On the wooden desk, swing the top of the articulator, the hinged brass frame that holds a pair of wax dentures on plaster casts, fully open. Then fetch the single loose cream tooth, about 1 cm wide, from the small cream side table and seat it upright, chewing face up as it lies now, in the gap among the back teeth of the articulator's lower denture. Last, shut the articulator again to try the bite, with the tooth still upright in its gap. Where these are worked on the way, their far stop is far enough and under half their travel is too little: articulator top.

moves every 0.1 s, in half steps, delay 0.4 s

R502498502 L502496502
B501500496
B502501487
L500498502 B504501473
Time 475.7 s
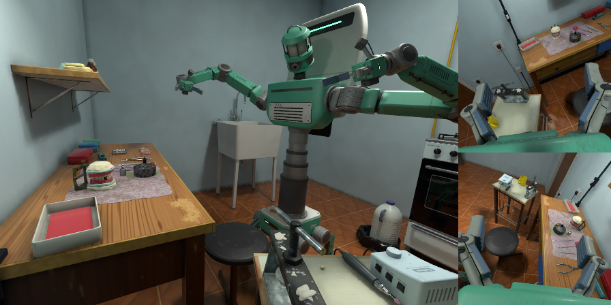C511 R444474547535531411408491461116e487434649 L575472409408532478478506597116e703486432

B506502460
B509502449
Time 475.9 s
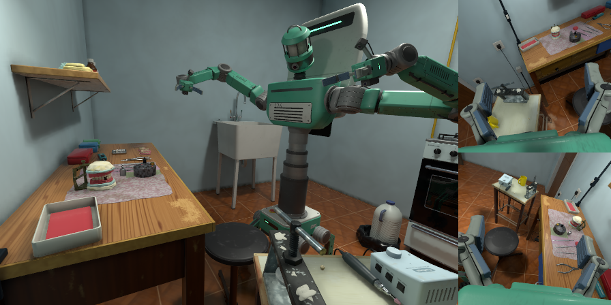C511 R444474547535531411408491461116e487434649 L575472409408532478479506597116e703486432

B510503439
B512503430
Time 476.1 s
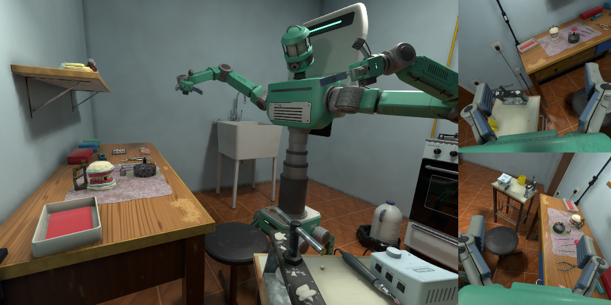C511 R444474550533531411407491463116e488434650 L571472410408532480481506598116e700486430

B512503425
B513503422
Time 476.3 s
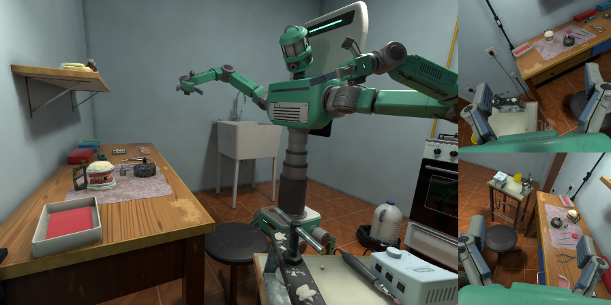C511 R443474559527531409405491469116e493434655 L561472411406532486487506599116e692486424

B513503422
B513503425
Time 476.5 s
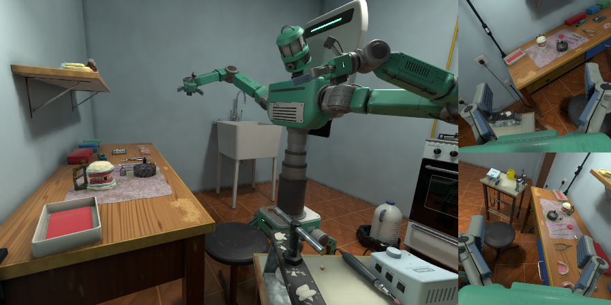C511 R442474572518531407403491478116e501434663 L545472413406532495497506600116e679486415

B511503430
B510503437
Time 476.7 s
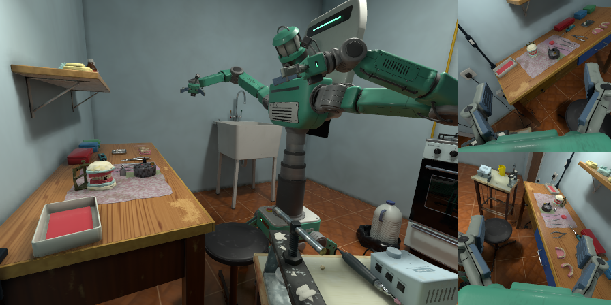C511 R443474588507531405401491489116e511434671 L528472418406532506508506599116e661486405

B508503446
R502496502 B507502458
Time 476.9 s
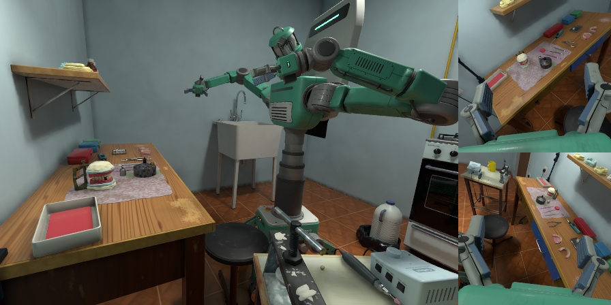C511 R446474604496531405400491501116e523434678 L511472425407532516519506598116e642486397

B505501471
B503500485
